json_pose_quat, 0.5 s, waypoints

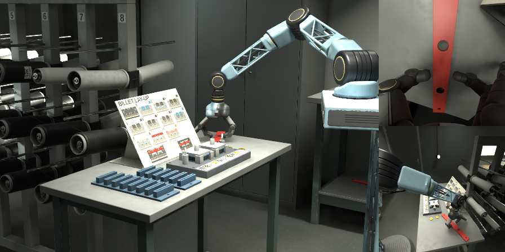R 642 -418 870, -1 0 -100, 100 4 -1, 46, tips 0 -36 158, 30 125 157, 0 33 160, -30 122 159. Base. Camera 256 2115 1509, 20 -95 -22, -98 -20 0
{"arm": {"position": [0.642, -0.418, 0.870], "rotation": [0.002, -0.692, -0.722, 0.003], "gripper": 0.046, "thumb": [0.000, -0.036, 0.158], "index": [0.030, 0.125, 0.157], "middle": [0.000, 0.033, 0.160], "ring": [-0.030, 0.122, 0.159]}, "base": [0.000, 0.000, 0.000]}

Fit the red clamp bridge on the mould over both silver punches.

{"arm": {"position": [0.642, -0.418, 0.850], "middle": [0.000, 0.035, 0.160], "ring": [-0.030, 0.125, 0.156]}}
